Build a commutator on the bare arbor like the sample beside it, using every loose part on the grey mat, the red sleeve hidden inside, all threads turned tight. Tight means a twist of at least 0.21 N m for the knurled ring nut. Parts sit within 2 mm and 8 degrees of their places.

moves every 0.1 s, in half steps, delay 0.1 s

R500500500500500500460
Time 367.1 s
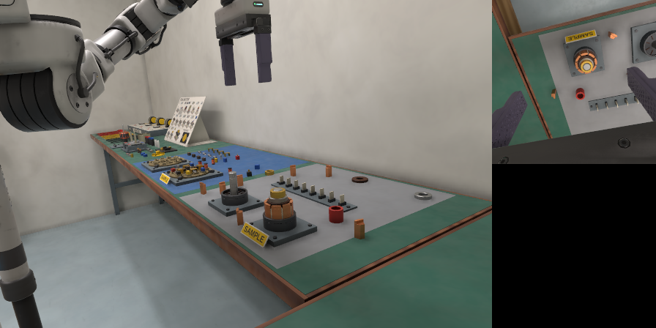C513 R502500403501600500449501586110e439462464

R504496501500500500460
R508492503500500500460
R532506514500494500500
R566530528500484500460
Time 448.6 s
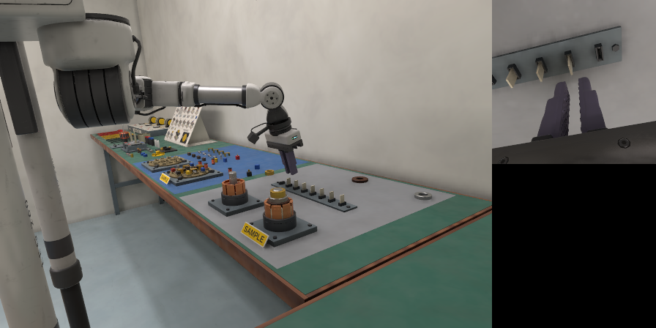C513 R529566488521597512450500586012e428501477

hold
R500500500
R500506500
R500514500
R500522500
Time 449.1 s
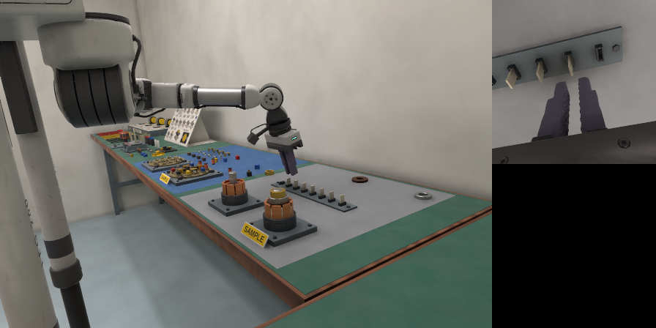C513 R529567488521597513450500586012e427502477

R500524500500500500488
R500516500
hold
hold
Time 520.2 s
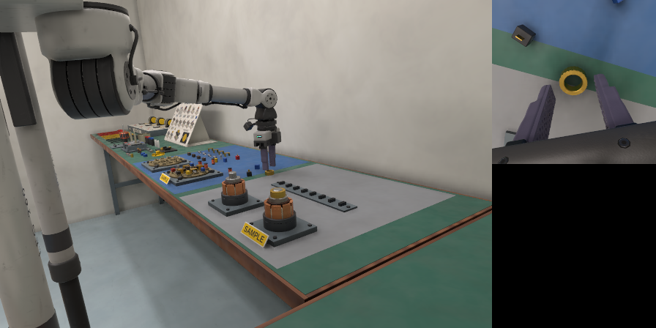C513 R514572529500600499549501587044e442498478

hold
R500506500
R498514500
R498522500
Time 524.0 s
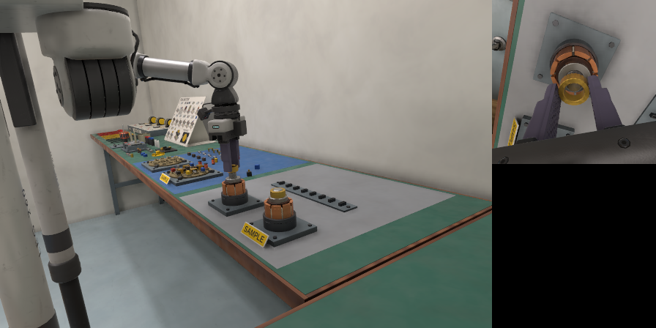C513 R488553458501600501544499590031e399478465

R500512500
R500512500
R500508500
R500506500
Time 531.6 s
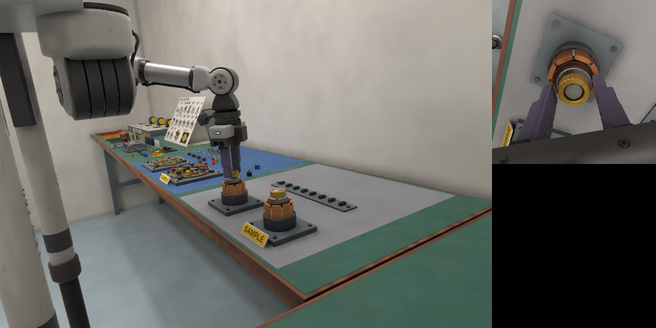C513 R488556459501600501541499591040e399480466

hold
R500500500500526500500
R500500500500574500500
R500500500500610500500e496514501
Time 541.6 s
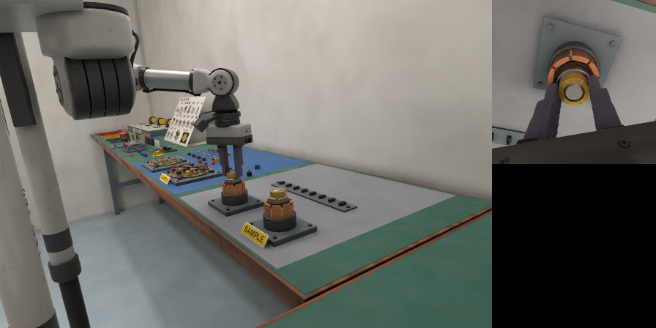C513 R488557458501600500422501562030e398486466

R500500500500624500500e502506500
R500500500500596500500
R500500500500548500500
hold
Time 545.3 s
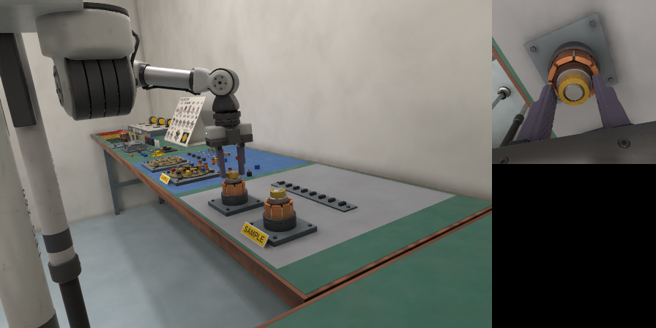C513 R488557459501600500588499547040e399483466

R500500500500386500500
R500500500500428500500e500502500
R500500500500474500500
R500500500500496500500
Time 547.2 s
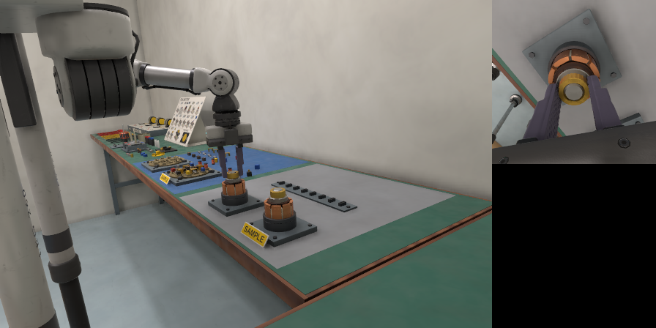C513 R488557458501600500599499512030e399483466

R500500500500622500500
R500500500500622500500
R500500500500624500500
R500500500500624500500
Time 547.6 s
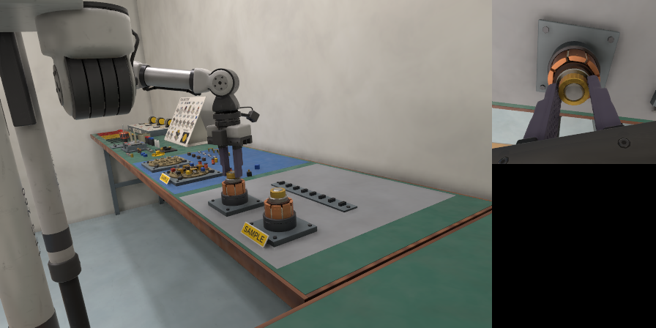C513 R488557458500600500571500430030e399484466

R500500500500622500500e498508500
R500500500500622500500
R500498500500622500500
R500498500500622500500
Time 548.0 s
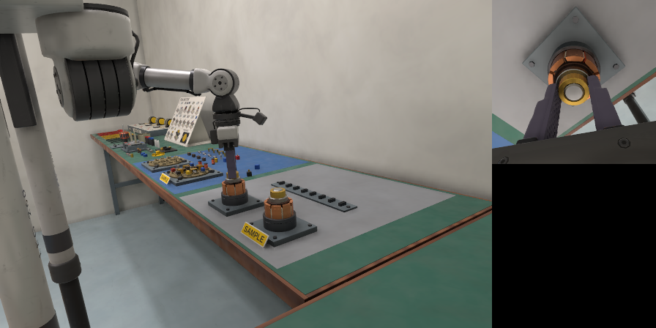C513 R488557458501600500489501401030e399485466

R500498500500622500500
R500498500500624500500
R500498500500624500500
R500498500500622500500e502508500
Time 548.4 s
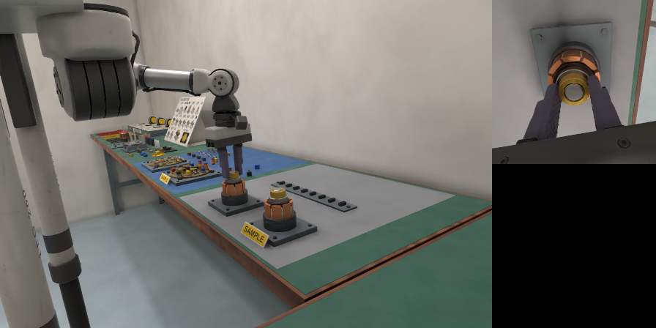C513 R488557458501600501415501447030e399485466

R500498500500622500500
R500498500500622500500
R500498500500622500500
R500498500500622500500
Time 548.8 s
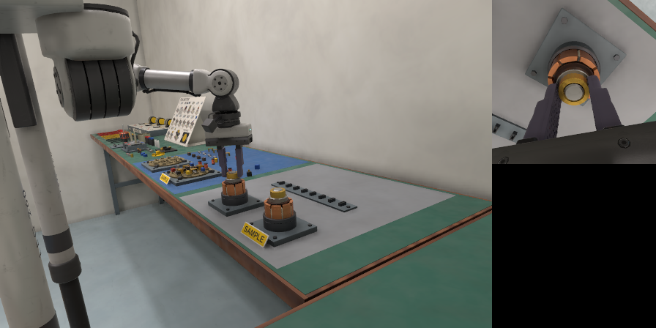C513 R488557458501600500406501533030e398486466

R500498500500622500500
R500498500500624500500
R500498500500616500500
R500498500500572500500
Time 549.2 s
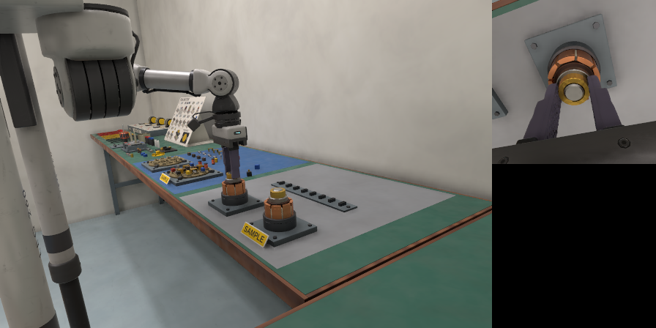C513 R488557458501600500467500594030e398486466

R500498500500526500500
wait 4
R500496500
hold
hold
R500496500500500500510
hold
hold
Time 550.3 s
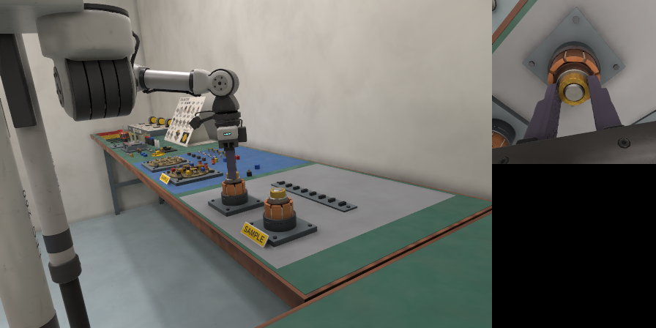C513 R488557458501600500499500600030e398486466

hold
hold
hold
R498500500500476500500e498508500
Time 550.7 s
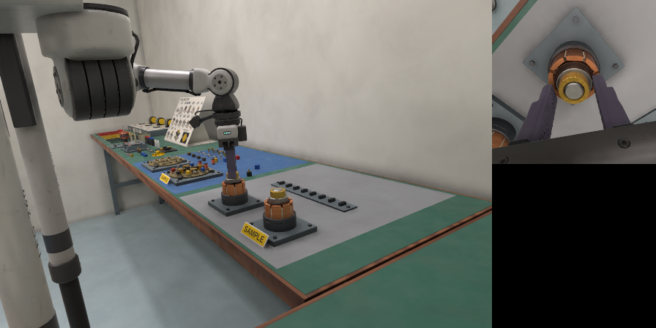C513 R488557458501600500499500600040e398486466

R498500500500434500500
R500500500500404500500
R500500500500392500500
R500500500500390500500
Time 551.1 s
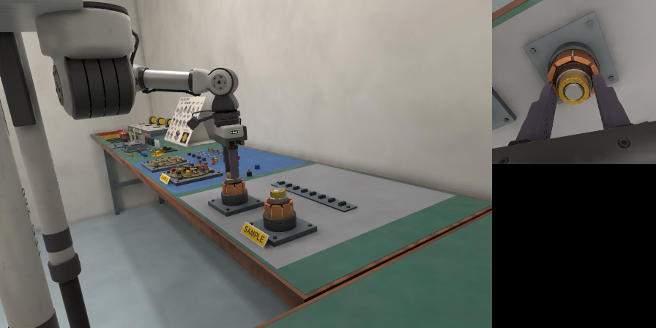C513 R488557459501600500459500591040e398487466

R500500500500392500500
R500500500500392500500
R500500500500390500500e502504500
R500500500500390500500
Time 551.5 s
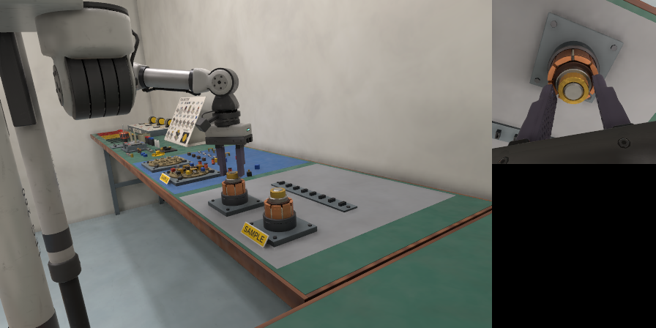C513 R488557459501600501406500534040e399485466

R500500500498392500500
R500500500500392500500
R500500500500390500500
R500500500500392500500
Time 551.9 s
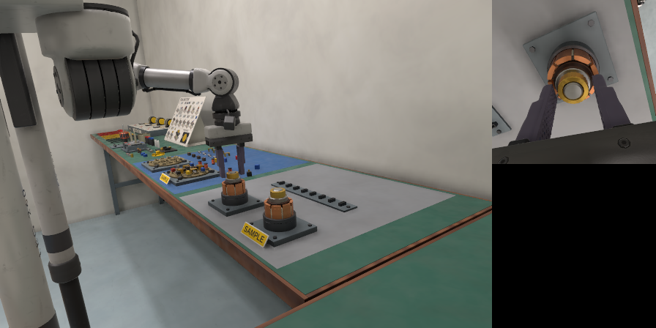C513 R488557459500600500410500456040e399485466

R500500500500392500500e500500500
R500500500500390500500
R500500500500390500500
R500500500500392500500
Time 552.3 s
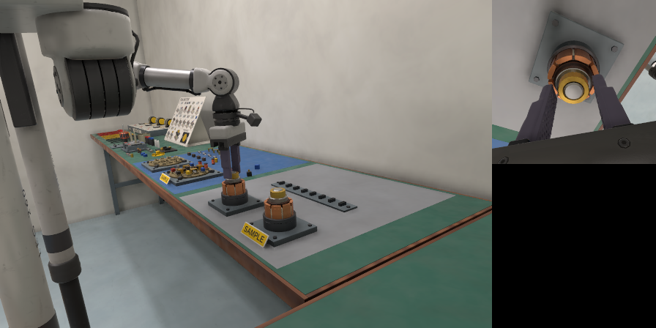C513 R488557458500600500469500405040e399484466

R500500500500392500500e498502500
R500500500500414500500
R500500500502458500500
R500500500502490500500
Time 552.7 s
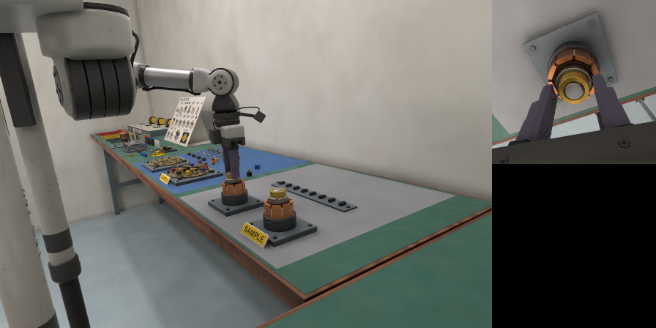C513 R488557458501600500542499409040e399484466

R500500500500500500500
hold
R500500500500500500460
hold
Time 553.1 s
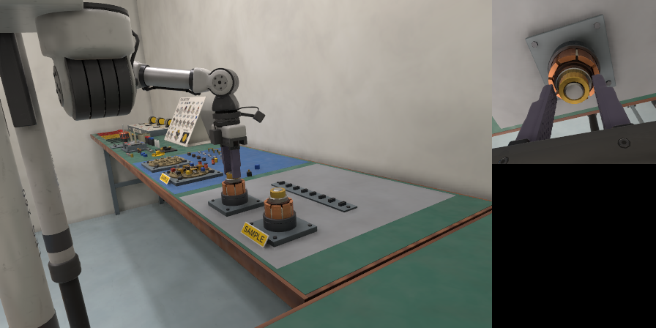C513 R488557459501600500546500411040e399484466

hold
hold
hold
hold
R500500500500526500500
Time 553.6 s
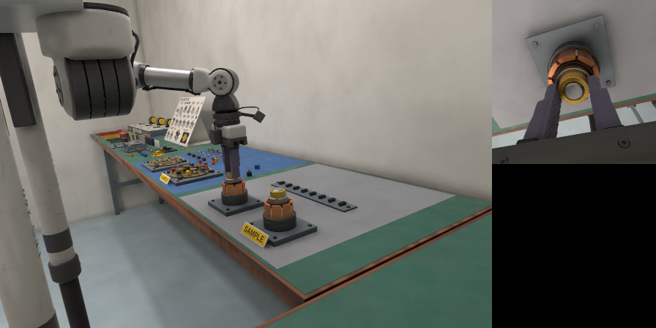C513 R488557458501600500546500411030e399484466

R500500500500570500500
R500500500500604500500
R500500500500614500500
R500500500500616500500
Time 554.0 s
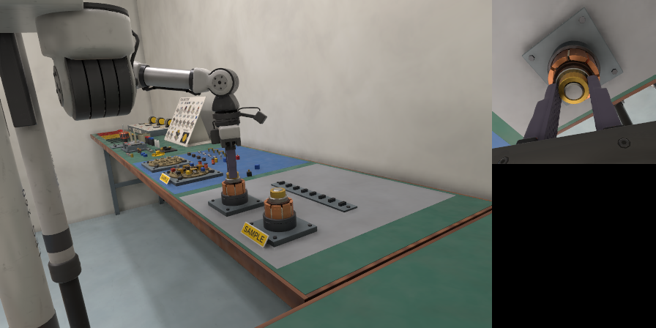C513 R488557458501600500504500400030e399484466

R500500500500616500500
R500500500500616500500e502508500
R500500500500616500500
R500500500500616500500
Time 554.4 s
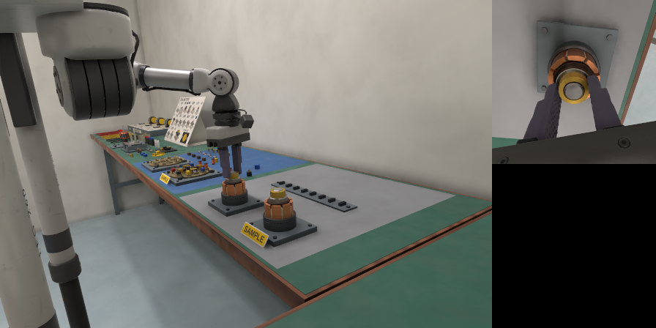C513 R488557459501600500427501431030e399485466

R500500500500618500500
R500500498500618500500
R500500498500618500500
R500500498500594500500e502508500
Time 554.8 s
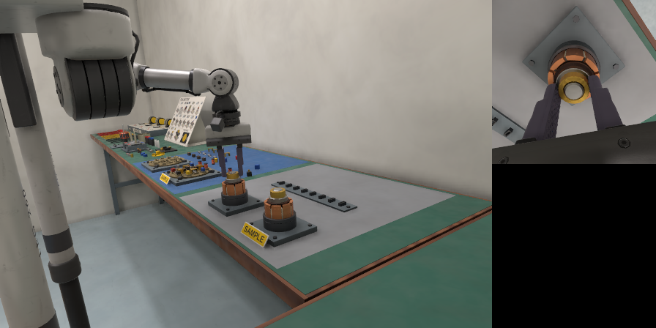C513 R488557459501600500400501509032e398485466

R500500500500548500500
hold
hold
hold
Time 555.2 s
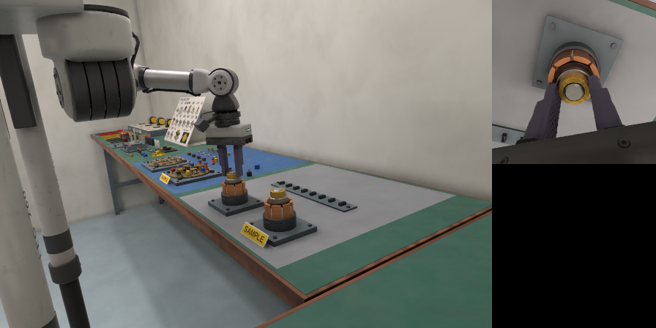C513 R488557458501600500413501549031e398486466

hold
hold
R500502500
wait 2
R500502500500550500500
R500502500500590500500
R500502500500570500500
R500500500500526500500
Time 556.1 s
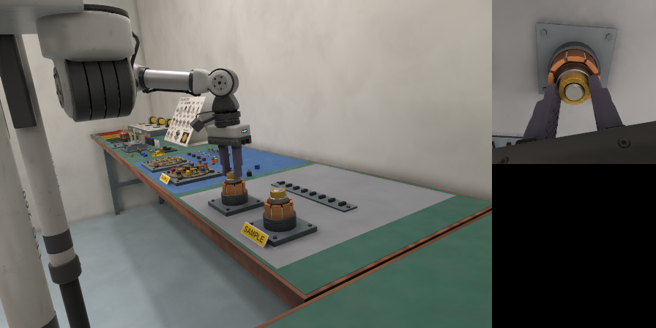C513 R488557458501600500433500574031e398486466

hold
hold
R500500500500538500500
R500500500500566500500
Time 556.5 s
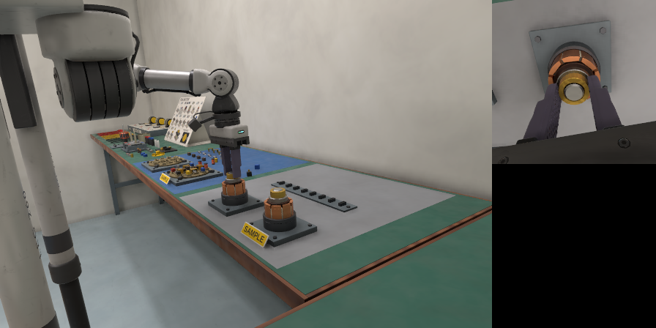C513 R488557458501600500443500582031e398486466

R500500500500552500500
hold
hold
hold
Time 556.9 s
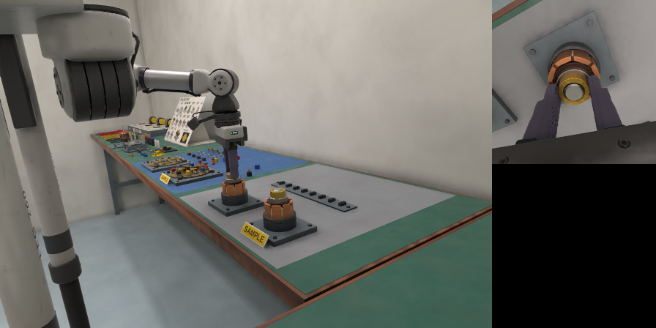C513 R488557458501600500470500595031e398486466

R500500500500534500500
R500500500500562500500
R500500500500548500500
hold
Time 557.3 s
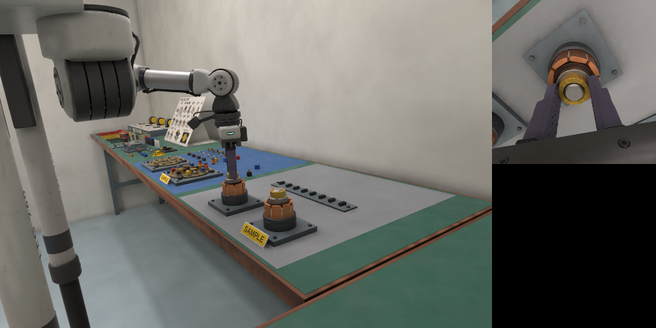C513 R488557458501600500491500600031e398486466

hold
hold
R500500500500502500510
R500500500500502500509
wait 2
